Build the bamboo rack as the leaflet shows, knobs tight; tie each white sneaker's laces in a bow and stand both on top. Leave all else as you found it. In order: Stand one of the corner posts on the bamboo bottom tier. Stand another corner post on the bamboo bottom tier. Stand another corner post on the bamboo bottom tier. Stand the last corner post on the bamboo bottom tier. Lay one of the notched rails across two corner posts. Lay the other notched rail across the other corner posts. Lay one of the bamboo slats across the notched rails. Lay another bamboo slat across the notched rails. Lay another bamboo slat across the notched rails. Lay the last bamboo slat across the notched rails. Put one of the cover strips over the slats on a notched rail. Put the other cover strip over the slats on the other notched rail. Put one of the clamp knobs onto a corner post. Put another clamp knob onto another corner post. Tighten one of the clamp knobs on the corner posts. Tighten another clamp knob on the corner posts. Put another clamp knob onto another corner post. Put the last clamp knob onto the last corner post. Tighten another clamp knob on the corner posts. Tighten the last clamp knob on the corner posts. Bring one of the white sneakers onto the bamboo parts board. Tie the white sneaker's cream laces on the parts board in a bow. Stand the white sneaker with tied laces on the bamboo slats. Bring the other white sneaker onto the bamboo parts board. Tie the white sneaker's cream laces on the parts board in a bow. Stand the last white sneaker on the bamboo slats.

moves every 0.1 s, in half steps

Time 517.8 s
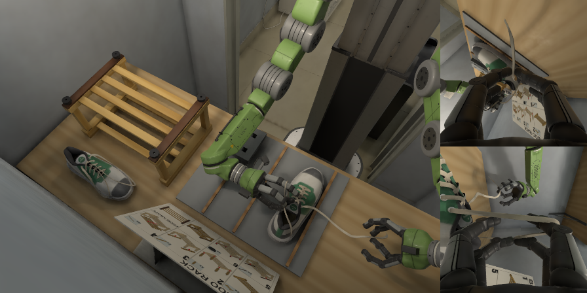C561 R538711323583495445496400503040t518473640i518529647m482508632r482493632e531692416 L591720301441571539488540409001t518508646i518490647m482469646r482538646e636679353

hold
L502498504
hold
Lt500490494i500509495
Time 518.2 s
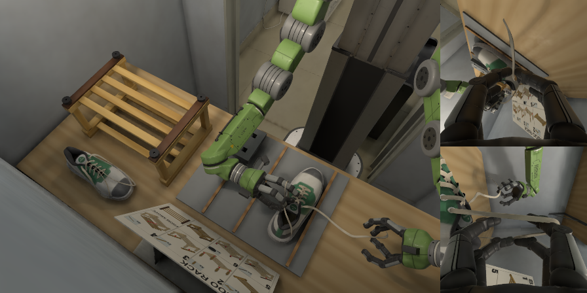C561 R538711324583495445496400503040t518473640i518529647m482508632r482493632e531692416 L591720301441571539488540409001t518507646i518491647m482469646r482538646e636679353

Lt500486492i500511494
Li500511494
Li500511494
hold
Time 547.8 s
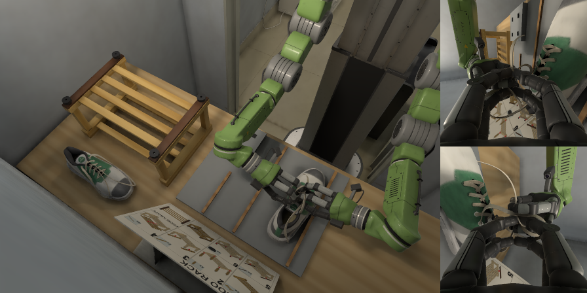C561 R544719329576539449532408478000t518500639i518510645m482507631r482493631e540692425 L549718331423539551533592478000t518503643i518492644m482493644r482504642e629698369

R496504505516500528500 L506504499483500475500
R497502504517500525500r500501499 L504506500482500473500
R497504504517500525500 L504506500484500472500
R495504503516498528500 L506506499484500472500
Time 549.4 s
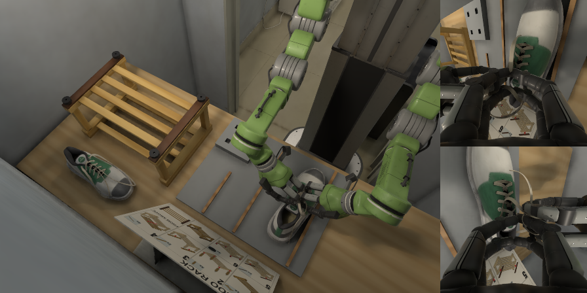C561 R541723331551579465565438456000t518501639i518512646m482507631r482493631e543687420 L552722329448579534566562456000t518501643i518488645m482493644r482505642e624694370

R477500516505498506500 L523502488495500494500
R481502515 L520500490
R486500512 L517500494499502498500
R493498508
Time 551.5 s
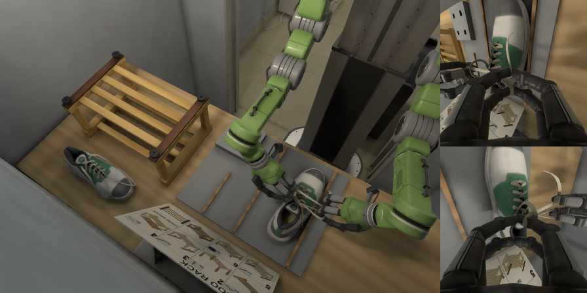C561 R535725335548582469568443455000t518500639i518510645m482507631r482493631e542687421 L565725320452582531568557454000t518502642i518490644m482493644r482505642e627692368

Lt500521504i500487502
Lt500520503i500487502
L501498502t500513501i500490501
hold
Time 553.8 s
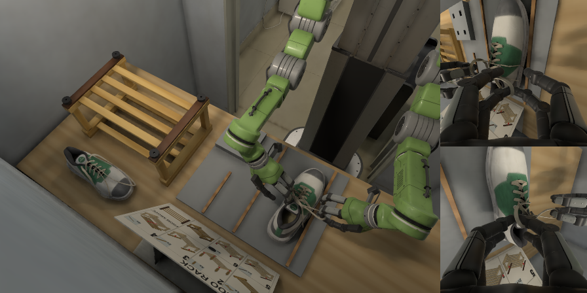C561 R535725335548582469568443455000t518496644i518508645m482525647r482476647e542687421 L566725320452582531568557454032t518524647i518476647m482493644r482505642e628692368

R476502519 L528502484
R474502520 L528500484
R475502517 L528500484
R473502518 L528500485
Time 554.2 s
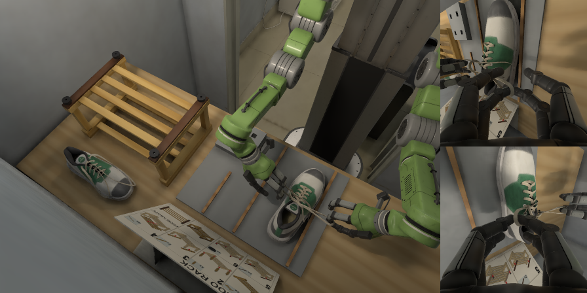C561 R529726339548582468568442455000t518496644i518508645m482525647r482476647e540686423 L572725316452582531568557454032t518524647i518476647m482493644r482505642e629692366

R473500518 L528502485
R477500516 L527502486
R488500511 L516500492
hold
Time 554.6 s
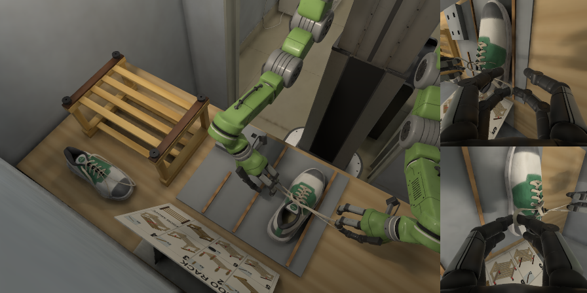C561 R525726342548582468568442455000t518496645i518508645m482525647r482476647e539686424 L577726312452582531568557454032t518524647i518476647m482493644r482505642e630691365

R499500503
L501498502
R499498503 L503498501
R493498508 L510498497
R484498513501500502500 L516498492499500498500
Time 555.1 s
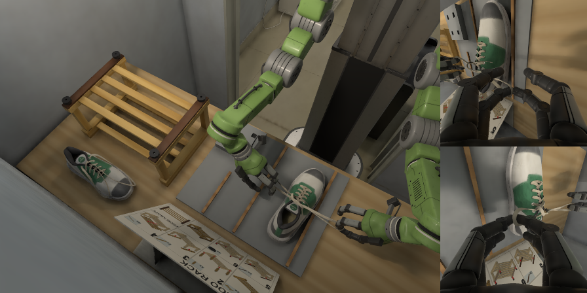C561 R524726342548582469568443455000t518496645i518508644m482525647r482476647e539686424 L578726312452582531568557454032t518524647i518476647m482493644r482505642e630691364

R479500515502500504500 L520498490498500496500
R479498515 L521498489498500496500
R480498517501500502500 L521498489498500496500e503488492
R480498517502500504500e494504501 L521498489498500496500e503484494
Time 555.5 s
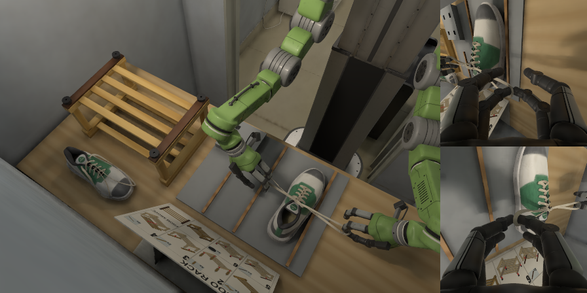C561 R519726345547583469569444454000t518496645i518508644m482525647r482476647e538685425 L582726309454583530569555453032t518524647i518476647m482493644r482505642e631690363

R479500515 L520498490498500496500e502486495
R479500515502500504500 L519500493498498496500e502494495
R477498516 L512498494e500496496
R480498517501500502500 L504498500e498498496
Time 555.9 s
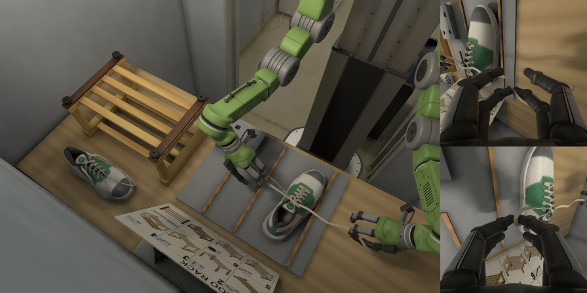C561 R515726348545584470570446453000t518496645i518508644m482525647r482476647e536685425 L585726307456585529571553453032t518524647i518476647m482493644r482505642e632688362

R488498511 Le498500496
hold
hold
hold
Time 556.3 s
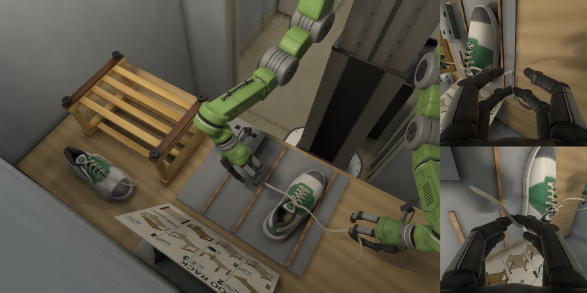C561 R513726350545585470570447453000t518495645i518507644m482525647r482476647e536685425 L585726307456585529571553453032t518524647i518476647m482493644r482505642e632688362

hold
hold
hold
hold
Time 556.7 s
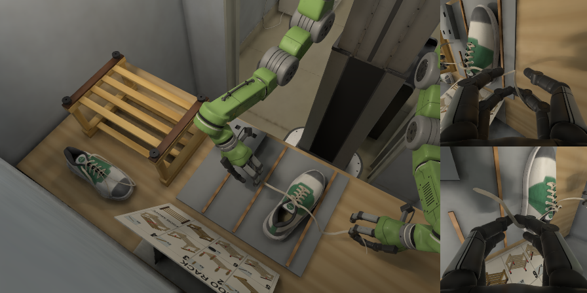C561 R513726349544585470570447453000t518495645i518507644m482525647r482476647e536685425 L585726307456585529571553453032t518524647i518476647m482493644r482505642e632688362

hold
hold
hold
hold
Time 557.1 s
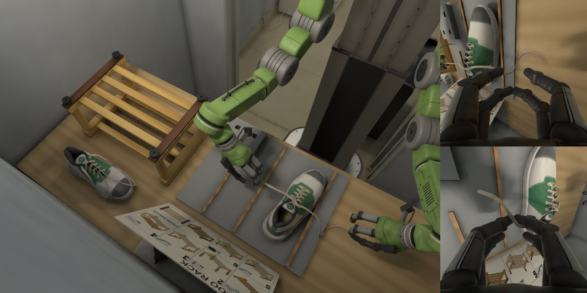C561 R513726349544585470570447453000t518495645i518507644m482525647r482476647e536685425 L585726307456585529571553453032t518524647i518476647m482493644r482505642e632688362

hold
hold
hold
hold
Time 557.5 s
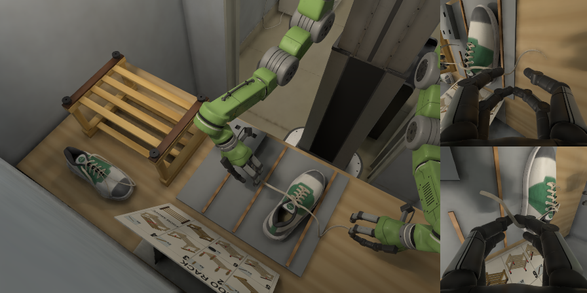C561 R513726349544585470570447453000t518495645i518507644m482525647r482476647e536685425 L585726307456585529571553453032t518524647i518476647m482493644r482505642e632688362

hold
hold
hold
hold
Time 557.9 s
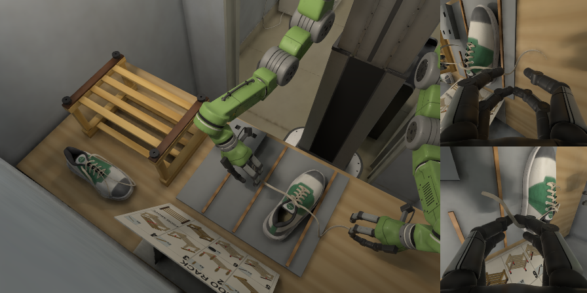C561 R513726349544585470570447453000t518495645i518507644m482525647r482476647e536685425 L585726307456585529571553453032t518524647i518476647m482493644r482505642e632688362

hold
hold
hold
hold
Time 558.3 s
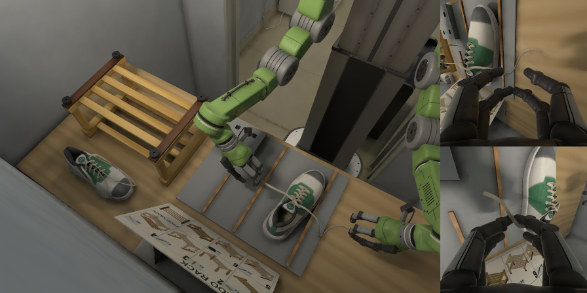C561 R513726349544585470570447453000t518495645i518507644m482525647r482476647e536685425 L585726307456585529571553453032t518524647i518476647m482493644r482505642e632688362

hold
hold
hold
hold
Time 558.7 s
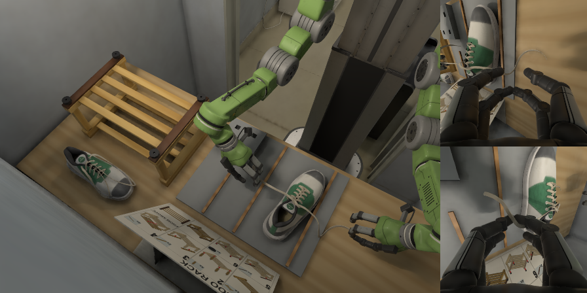C561 R513726349544585470570447453000t518495645i518507644m482525647r482476647e536685425 L585726307456585529571553453032t518524647i518476647m482493644r482505642e632688362

hold
hold
hold
hold
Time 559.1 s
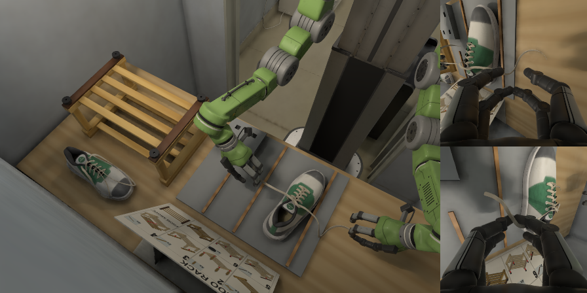C561 R513726349544585470570447453000t518495645i518507644m482525647r482476647e536685425 L585726307456585529571553453032t518524647i518476647m482493644r482505642e632688362

hold
hold
hold
hold
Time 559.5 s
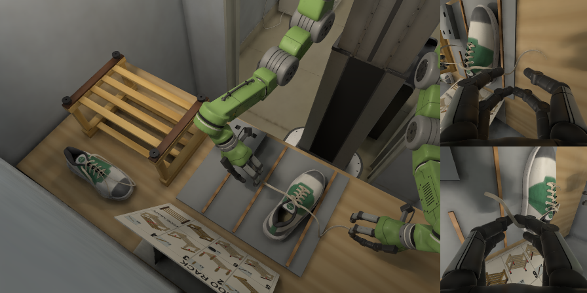C561 R513726349544585470570447453000t518495645i518507644m482525647r482476647e536685425 L585726307456585529571553453032t518524647i518476647m482493644r482505642e632688362

hold
hold
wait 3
Lm500487503r500513505
Lr500514504
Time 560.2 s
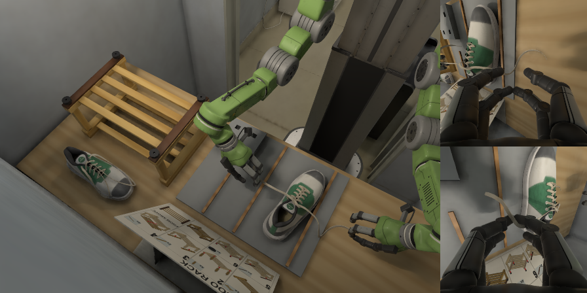C561 R513726349544585470570447453000t518495645i518507644m482525647r482476647e536685425 L585726307456585529571553453032t518524647i518476647m482489645r482509644e632688362

Lm500487502r500514503
Lm500490501r500512501
Lr500508501
hold
